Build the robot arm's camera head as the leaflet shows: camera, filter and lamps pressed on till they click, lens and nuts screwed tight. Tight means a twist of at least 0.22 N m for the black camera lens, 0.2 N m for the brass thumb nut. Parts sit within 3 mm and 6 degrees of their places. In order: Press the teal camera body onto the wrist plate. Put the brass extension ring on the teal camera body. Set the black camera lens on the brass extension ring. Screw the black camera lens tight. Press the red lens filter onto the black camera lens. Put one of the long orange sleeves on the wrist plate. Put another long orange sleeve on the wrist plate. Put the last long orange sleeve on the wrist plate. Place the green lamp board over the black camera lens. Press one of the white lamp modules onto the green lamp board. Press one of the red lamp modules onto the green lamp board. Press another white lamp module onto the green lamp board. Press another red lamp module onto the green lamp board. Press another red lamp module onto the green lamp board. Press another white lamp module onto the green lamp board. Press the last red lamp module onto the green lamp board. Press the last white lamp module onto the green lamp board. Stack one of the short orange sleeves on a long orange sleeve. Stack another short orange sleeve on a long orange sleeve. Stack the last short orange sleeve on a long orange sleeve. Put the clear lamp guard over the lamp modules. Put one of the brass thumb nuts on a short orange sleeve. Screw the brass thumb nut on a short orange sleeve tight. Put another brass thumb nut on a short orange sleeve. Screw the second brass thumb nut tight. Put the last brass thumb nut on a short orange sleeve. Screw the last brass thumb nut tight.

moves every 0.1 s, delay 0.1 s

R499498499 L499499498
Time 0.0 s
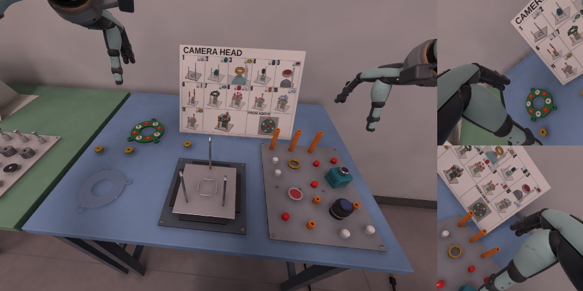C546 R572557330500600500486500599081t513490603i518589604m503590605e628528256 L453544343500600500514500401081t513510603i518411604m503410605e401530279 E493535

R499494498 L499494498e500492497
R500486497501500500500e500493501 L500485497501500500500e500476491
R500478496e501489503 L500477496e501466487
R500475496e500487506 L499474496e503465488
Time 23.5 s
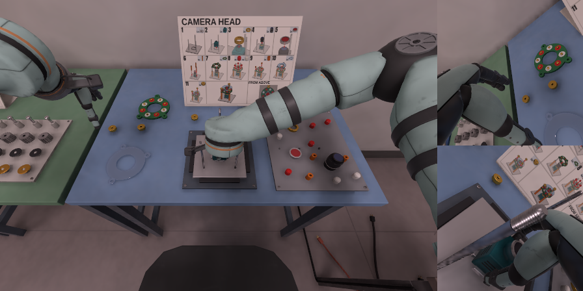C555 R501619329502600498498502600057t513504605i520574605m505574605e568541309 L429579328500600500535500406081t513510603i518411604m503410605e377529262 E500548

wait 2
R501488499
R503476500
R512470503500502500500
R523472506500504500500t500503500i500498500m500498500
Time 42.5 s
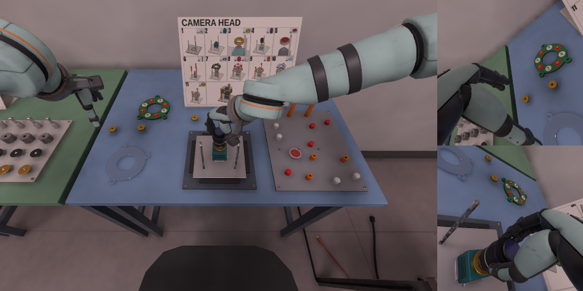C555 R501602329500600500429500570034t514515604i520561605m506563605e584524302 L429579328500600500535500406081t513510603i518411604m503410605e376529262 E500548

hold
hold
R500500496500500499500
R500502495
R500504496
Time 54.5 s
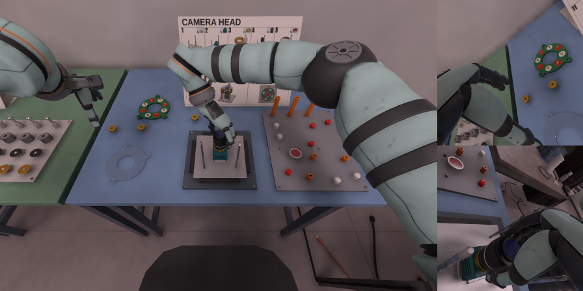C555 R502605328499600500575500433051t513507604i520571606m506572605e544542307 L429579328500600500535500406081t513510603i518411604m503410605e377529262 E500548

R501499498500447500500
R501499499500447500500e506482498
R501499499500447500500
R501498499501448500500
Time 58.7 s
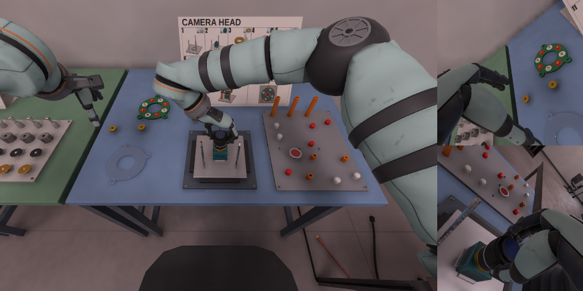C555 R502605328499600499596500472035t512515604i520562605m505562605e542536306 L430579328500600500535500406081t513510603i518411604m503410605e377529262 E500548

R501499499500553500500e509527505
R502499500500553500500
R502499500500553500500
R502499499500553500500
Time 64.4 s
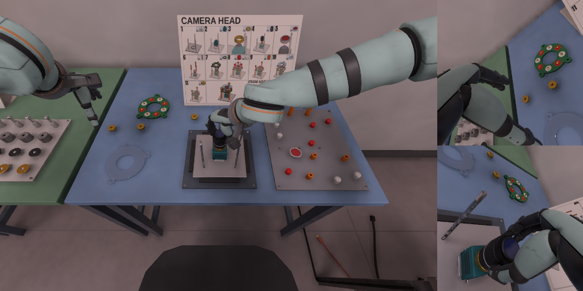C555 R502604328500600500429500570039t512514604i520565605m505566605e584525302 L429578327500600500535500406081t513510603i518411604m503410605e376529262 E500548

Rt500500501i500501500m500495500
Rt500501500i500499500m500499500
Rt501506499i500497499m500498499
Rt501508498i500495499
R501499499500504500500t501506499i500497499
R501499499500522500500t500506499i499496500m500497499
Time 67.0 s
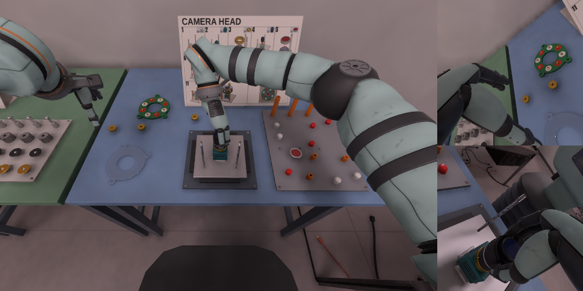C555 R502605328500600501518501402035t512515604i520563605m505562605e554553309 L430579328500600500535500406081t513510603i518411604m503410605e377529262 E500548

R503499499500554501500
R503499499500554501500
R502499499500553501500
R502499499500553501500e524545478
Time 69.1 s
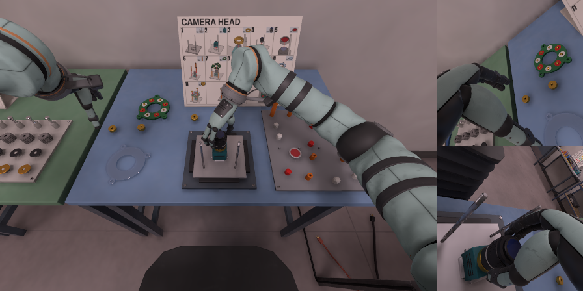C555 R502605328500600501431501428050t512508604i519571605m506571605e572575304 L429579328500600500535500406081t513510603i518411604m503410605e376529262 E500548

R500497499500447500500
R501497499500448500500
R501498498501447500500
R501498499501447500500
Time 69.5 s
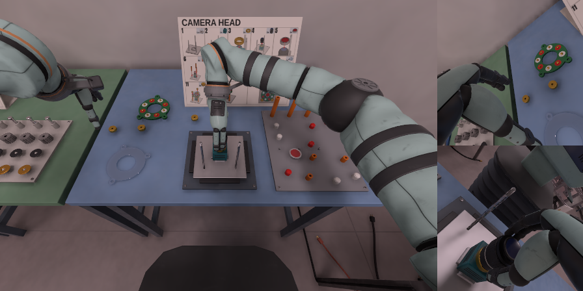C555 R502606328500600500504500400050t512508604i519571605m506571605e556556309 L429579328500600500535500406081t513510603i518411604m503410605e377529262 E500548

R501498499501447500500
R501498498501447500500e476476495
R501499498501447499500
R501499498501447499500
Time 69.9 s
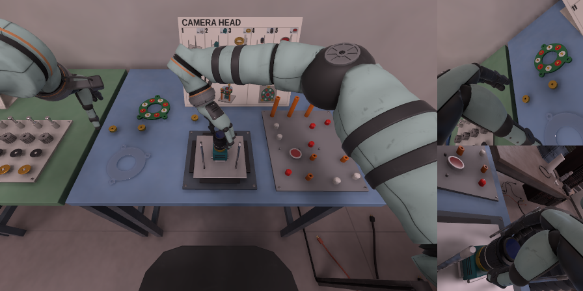C555 R502605328499600500574501433050t512508604i519571605m506571605e544542307 L429579328500600500535500406081t513510603i518411604m503410605e377529262 E500548

R501498499500447500500
R501498499500447500500e505484499
R501499498500447500500
R501499499500448500500
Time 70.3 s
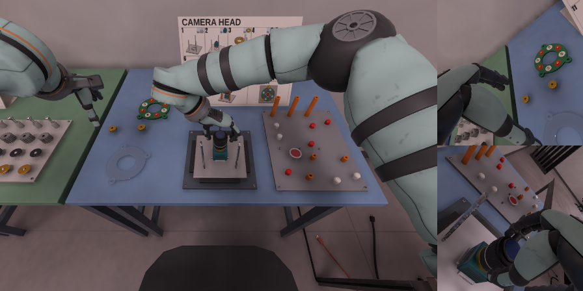C555 R502605328500600500600500509050t512508604i519571605m506571605e543533306 L430579328500600500535500406081t513510603i518411604m503410605e377529262 E500548

R501498499501448500500
R501498499500449501500e529490501
R501498499500449501500
R501499499500448501500
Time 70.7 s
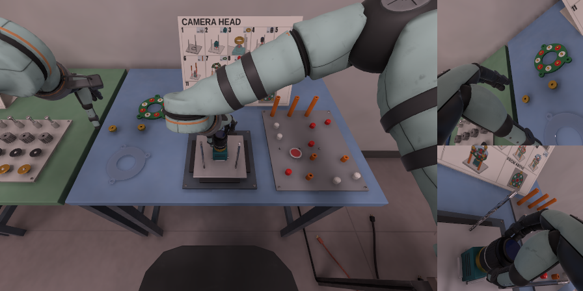C555 R502605328500600500563500578050t512508604i519571605m506571605e553526306 L429579328500600500535500406081t513510603i518411604m503410605e377529262 E500548

R501499499500448501500
R501498499500448501500
R501498499500448500500
R502499500500449500500
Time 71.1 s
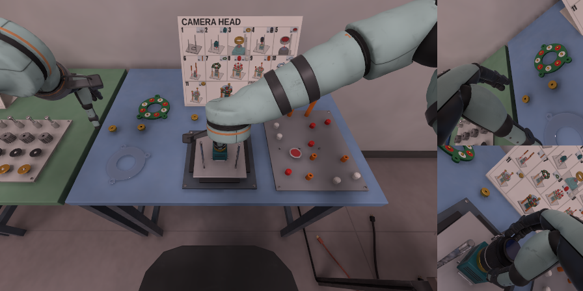C555 R501605328500600500487500599050t512508604i519571605m506571605e570525305 L429579328500600500535500406081t513510603i518411604m503410605e377529262 E500548

R502499500499452501500
R501498501499470502500
hold
hold
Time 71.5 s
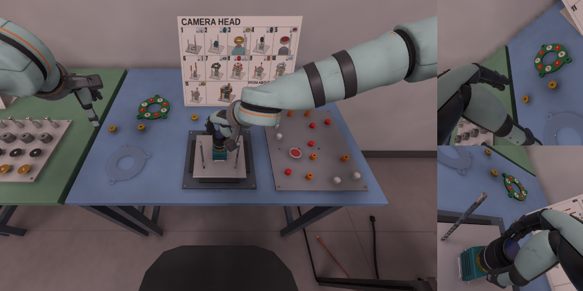C555 R501605328500600501429500570050t512508604i519571605m506571605e583526302 L429579328500600500535500406081t513510603i518411604m503410605e376529262 E500548

Rt501504500i501498500m500498500
Rt501506500i501496500m500495500
Ri500495500
Rt500505500i500495500m500495500
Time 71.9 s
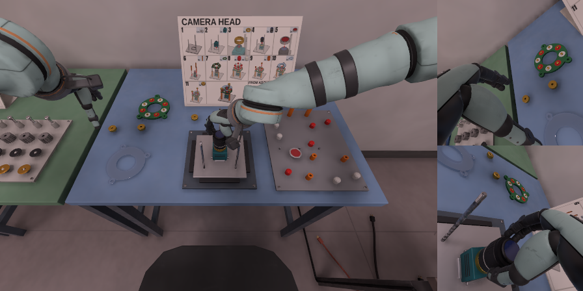C555 R501605328500600500429500570046t513511604i520570605m506569605e583526302 L429579328500600500535500406081t513510603i518411604m503410605e377529262 E500548

Rt500499500i500495500m500495500
Ri500495500
Ri500495500m500496500
R501499499i500494500m500496500
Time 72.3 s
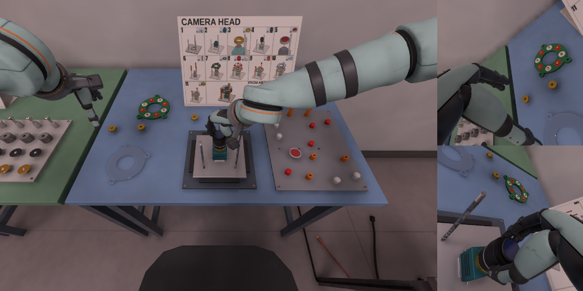C555 R501605328500600500429500570039t513512604i520563605m506563605e583526302 L429579328500600500535500406081t513510603i518411604m503410605e376529262 E500548

Ri500499500m500496500
Rt500503500i500498499m500499500
Rt500507500i499497499m500498499
Rt500511499i499495499m500497499
R501499498500503500500t500507499
R501499498500522500500t500507499i499494499m500496499
R501499499500542500500
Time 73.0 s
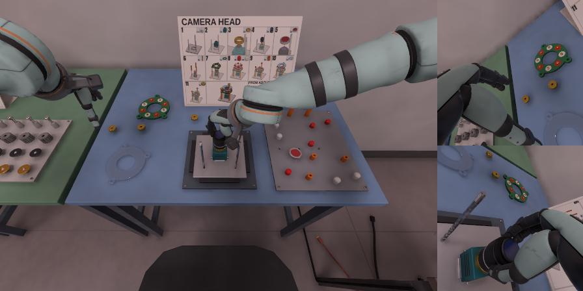C555 R501605328500600500430500572035t512513604i520561605m506561605e583526302 L429579328500600500535500406081t513510603i518411604m503410605e376529262 E500548

R501499499500551500500t501507499m500495499
R501499499500553500500t502509499i499493499m499495499
R500499498501553499500t502510499m499494499
R500499498501554499500t502511499
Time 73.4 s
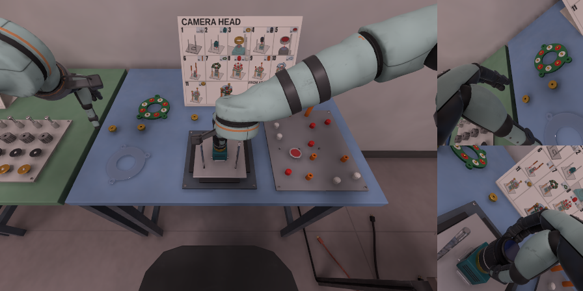C555 R502605329499600499493501600035t512513604i520561605m506561605e570526305 L429579328500600500535500406081t513510603i518411604m503410605e377529262 E500548

R500499498500554499500
R500499498500553499500
R500499498500553500500
R500499498500553500500e474519501
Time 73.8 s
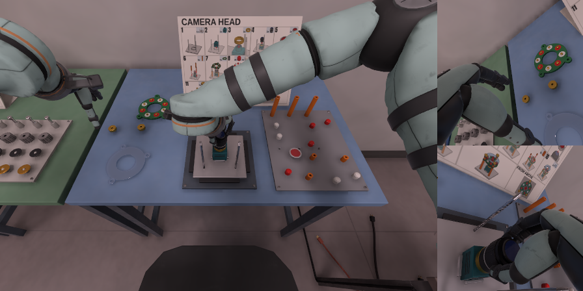C555 R502605329500600500568500574035t512514604i520561605m505561605e551527306 L429579328500600500535500406081t513510603i518411604m503410605e377529262 E500548

R500499498500553499500
R500500499500553499500
R499500499500553500500
R499499499501553500500
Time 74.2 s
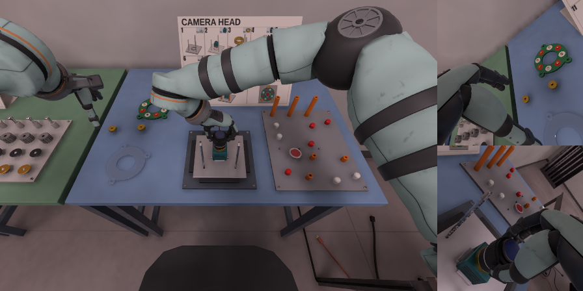C555 R502605328501600500600499502035t512514604i520561606m505561605e542534306 L429579328500600500535500406081t513510603i518411604m503410605e377529262 E500548

R500500499501553500500
R501500499500553500500e509528505
R501500500500553501500
R501500500500553501500
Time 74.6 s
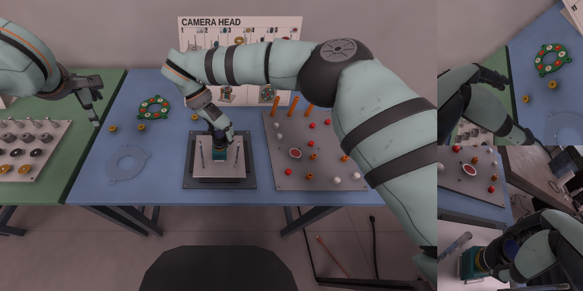C555 R502605328501600500571500430035t512514604i520561606m505561605e543544308 L429579328500600500535500406081t513510603i518411604m503410605e377529262 E500548

R501500500500553500500
R501500500500553500500
R501500500500554500500
R502500500500554501500e539548491
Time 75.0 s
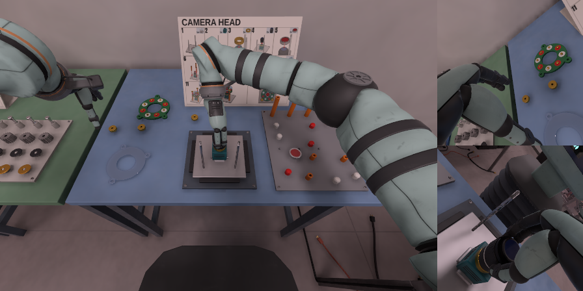C555 R501605328501600500499500400035t513514604i520562606m505562605e556557309 L429579328500600500535500406081t513510603i518411604m503410605e377529262 E500548

R502500500500554501500
R502500500500554501500
R502500500500554501500e525545477
R502500500499550501500t501507499i499494499m500495498
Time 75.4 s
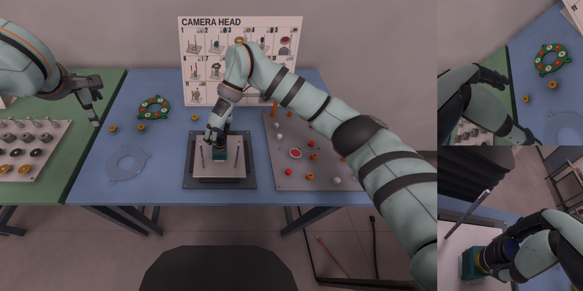C555 R501605328501600500427501432035t512514604i520561606m505561605e572577303 L429579328500600500535500406081t513510603i518411604m503410605e377529262 E500548

R503500500499531501500t501502500i500498500m500498500
R503500500500511501500t500499500i500501500m500501500
Ri500501500m500501500
R502499500500501500500t501498500i500502500m500501500
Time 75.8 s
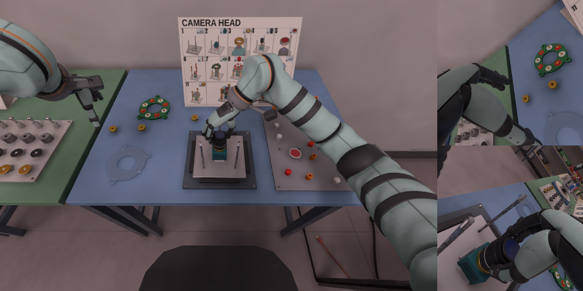C555 R501605328500600500404500473036t512514604i520563606m505563606e577588297 L429579328500600500535500406081t513510603i518411604m503410605e377529262 E500548

Rt500497500i500502500m500502500
Rt500494500i499506500m500506500
R501499499i499508499m500508499
hold
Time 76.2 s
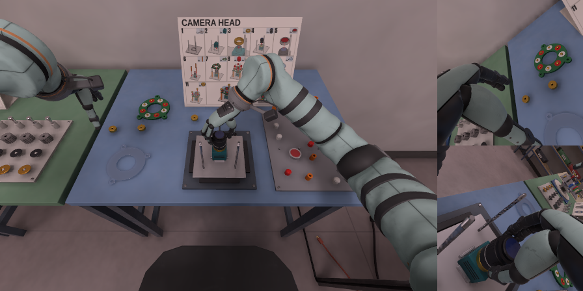C555 R501606328500600500404500473043t512511604i520566606m505566606e577588297 L429579328500600500535500406081t513510603i518411604m503410605e376529262 E500548

Ri500502500m500502500
hold
hold
R501499499500477500500m501500500
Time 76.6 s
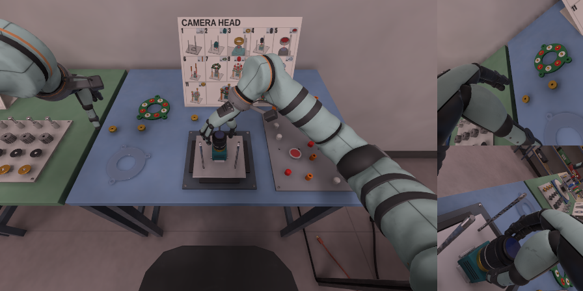C555 R501606328500600500404500473051t512507604i520572606m505571605e577588297 L429579328500600500535500406081t513510603i518411604m503410605e376529262 E500548

R501499499500455500500e483467521
R500498500500449500500
R499498499500448500500
R500497499501448500500
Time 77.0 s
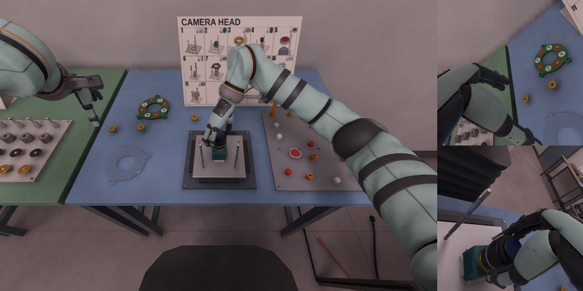C555 R501606328500600499438500421052t512507604i520571606m506572605e571576304 L429579328500600500535500406081t513510603i518411604m503410605e376529262 E500548

R501497498501448501500
R501497498500448501500
R501498499501448500500
R500498499501447500500
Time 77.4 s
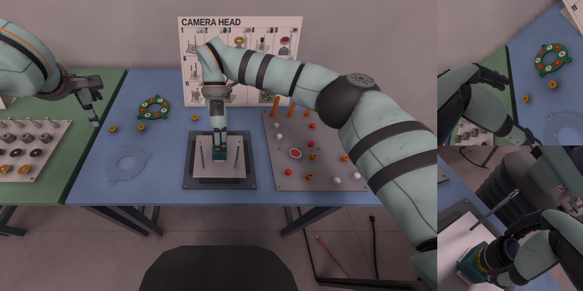C555 R502605328500600499513499401052t512507604i520571606m506572605e556556309 L429579328500600500535500406081t513510603i518411604m503410605e377529262 E500548

R500498498501447500500
R501499498501447500500e477476494
R502499498501447500500
R501499499500447500500
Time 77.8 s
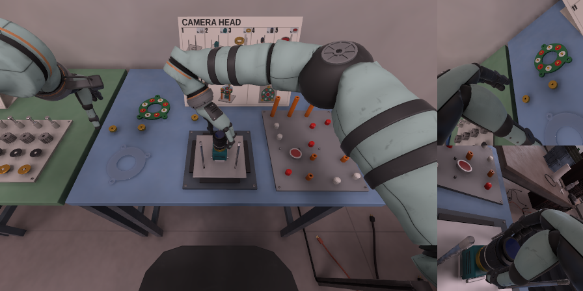C555 R502605328500600500580500440052t512507604i520571606m506572605e543543307 L430579328500600500535500406081t513510603i518411604m503410605e377529262 E500548

R501499499500448500500e498481497
R501498498500448500500
R501498498500448500500e512485500
R500498499501448500500
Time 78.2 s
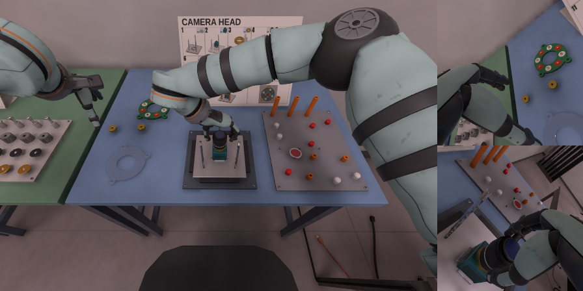C555 R502605328500600499599500517052t512507604i520571606m506572605e542533306 L430579328500600500535500406081t513510603i518411604m503410605e377529262 E500548

R500498499501449501500
R501498499500449500500
R501499499500449500500
R501498499500448501500e539496500
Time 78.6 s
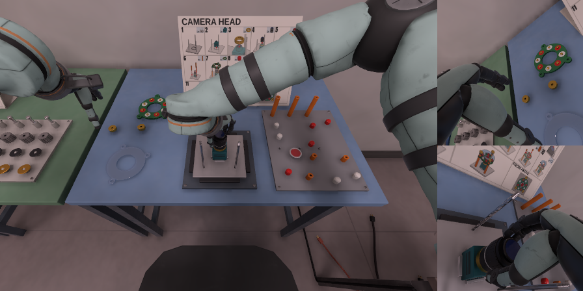C555 R501605328501600500557499582052t512507604i520571606m506572605e552526306 L429579328500600500535500406081t513510603i518411604m503410605e377529262 E500548

R501498499499449501500
R502499499499449500500
R502500499500452500500
R501498500500471501500
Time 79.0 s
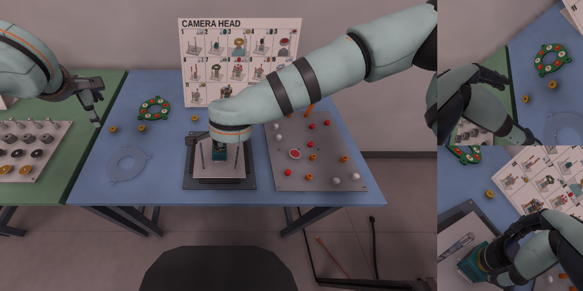C555 R501606328502600500481500598052t512507604i520571606m506572605e569526306 L429580328500600500535500406081t513510603i518411604m503410605e376529263 E500548

R501498500500491502500
hold
hold
hold
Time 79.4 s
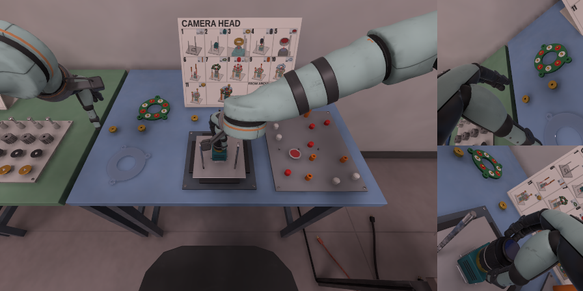C555 R501606328500600500465500594052t512507604i520571606m506572605e576527305 L429580328500600500535500406081t513510603i518411604m503410605e376529262 E500548

R502499500499500500500
hold
hold
hold
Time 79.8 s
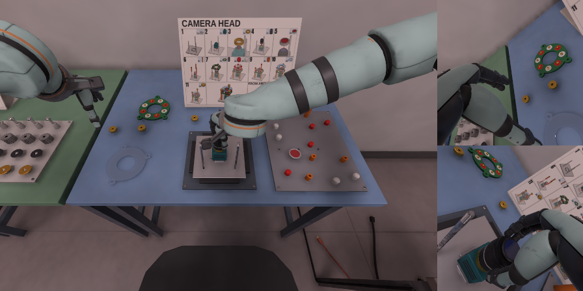C555 R501606329500600499465501594052t512507604i520571606m506572605e576527305 L429580328500600500535500406081t513510603i518411604m503410605e376529262 E500548

Rt500505500i500496500m500495500
hold
Ri500496500m500495500
Rt500504500i500495500m500495500
Rt500504500i500495500m500495500
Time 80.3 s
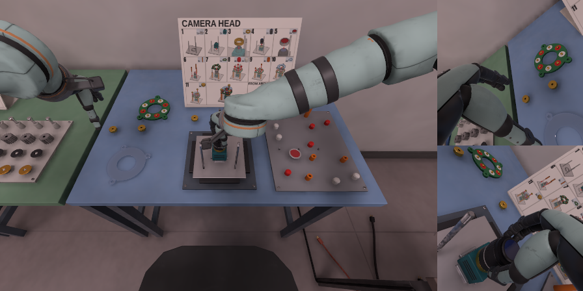C555 R501606329500600499465501594043t512512604i520567606m506567605e576527305 L429580328500600500535500406081t513510603i518411604m503410605e377529262 E500548

Rt500504500i500495500m500495500
Rt500499500i500494500m500494500
Rt501500500i500499500m500499500
Rt501509499i500496499m500496499
Rt501518497i499493498m499493497
Rt502524494i499489497m499490496
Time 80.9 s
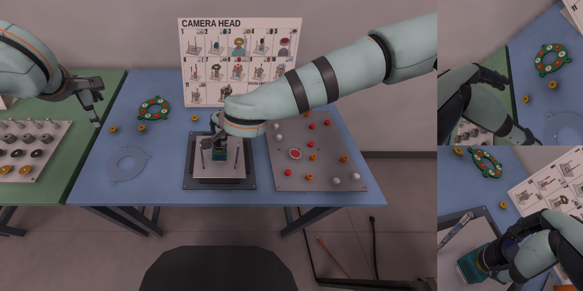C555 R501606329500600499465501594036t513514605i520562606m506562606e576527305 L429580328500600500535500406081t513510603i518411604m503410605e377529262 E500548

Rt502522495
R501500499t502522494i499488497m500488496
R501502499
R501502499500510500500m500489497
R501502499500529500500
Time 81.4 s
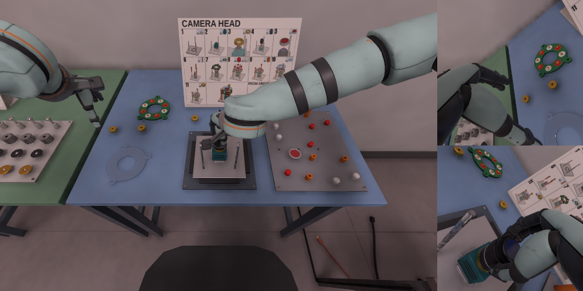C555 R501606329500600499467501594033t513515604i521561605m505561605e576527305 L429580328500600500535500406081t513510603i518411604m503410605e376529263 E500548

R501502499500542500500
R501501499500545500500
R501502499500545499500
R501502499500546499500e463508502
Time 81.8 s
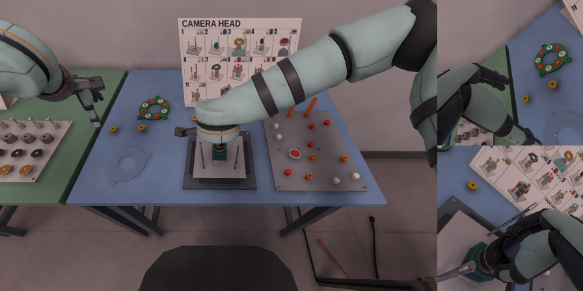C555 R501606329499600499526501597033t511515604i521561605m505561605e563526307 L429580328500600500535500406081t513510603i518411604m503410605e377529263 E500548

R501501499500546500500
R501501499500546500500
R501501499500545499500
R501501498500545499500e479516500
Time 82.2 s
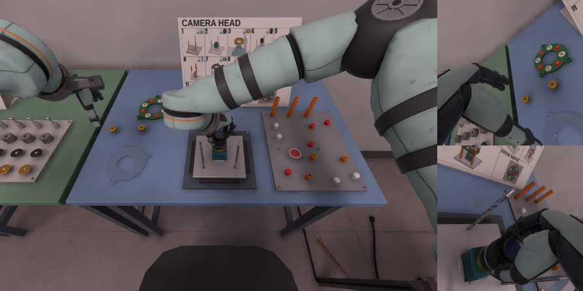C555 R501606329499600500582501558033t511515604i521560605m505561605e550529307 L429580328500600500535500406081t513510603i518411604m503410605e377529263 E500548

R501502498500546500500
R501502499500546500500t505522495i498489498
R501501499500546500500
R501501498500545500500
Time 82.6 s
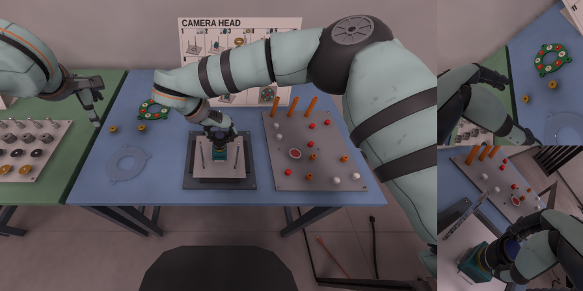C555 R502606329499600500600501492033t510515604i521561605m505562605e542535307 L429580328500600500535500406081t513510603i518411604m503410605e377529263 E500548

R501502498500535500500
R501502499500517500500
R501501499500505500500t507522495
hold
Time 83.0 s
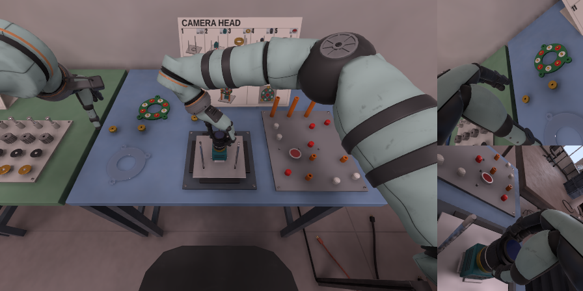C555 R502606329500600500589501454033t509515604i521560605m506562605e541540307 L429580328500600500535500406081t513510603i518411604m503410605e377529262 E500548

hold
Rt509523495i497489498
hold
R501501499500505500500e500507501
